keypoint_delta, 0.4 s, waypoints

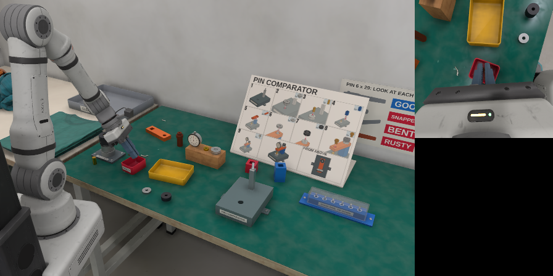R -261 682 1103, 50 86 -9, -19 1 -98, 5. Camera 746, 0 49 87, 100 0 0

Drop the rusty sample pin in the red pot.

R497513501499500495501500504
